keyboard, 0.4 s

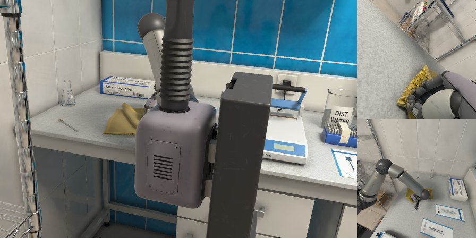R -61 466 1187, 0 100 0, -60 0 -80, 0, tips 14 40 100, 17 49 105, 4 48 104, -11 44 102. Camera 481, 2 35 94, 100 -6 0

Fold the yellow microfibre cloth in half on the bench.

> a28 r45 s17 i5 e10 l4 thumb 1 1 -1 index 0 -1 -1 middle 0 -1 -1 ring 0 -1 0
